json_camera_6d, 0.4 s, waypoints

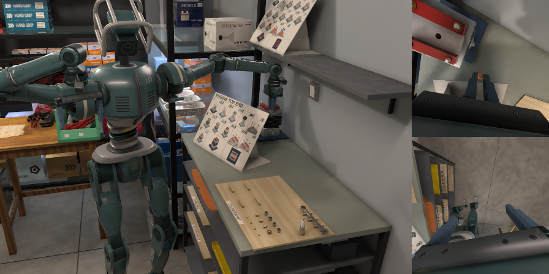R -393 -51 1179, -1 92 40, -82 22 -53, 110. L 351 -154 1980, -3 94 35, 45 33 -83, 14. Base. Camera 842, 1 -92 -40
{"right": {"position": [-0.393, -0.051, 1.179], "rotation": [0.578, 0.331, -0.746, -0.816, 0.220, -0.534], "gripper": 0.110}, "left": {"position": [0.351, -0.154, 1.980], "rotation": [0.895, -0.132, 0.427, 0.446, 0.326, -0.834], "gripper": 0.014}, "base": [0.000, 0.000, 0.000]}

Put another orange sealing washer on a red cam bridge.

{"right": {"position": [-0.394, -0.051, 1.179], "rotation": [0.578, 0.330, -0.746, -0.816, 0.220, -0.534], "gripper": 0.110}, "left": {"position": [0.338, -0.195, 2.049], "rotation": [0.892, -0.161, 0.422, 0.452, 0.326, -0.830], "gripper": 0.009}, "base": [0.000, 0.000, 0.000]}
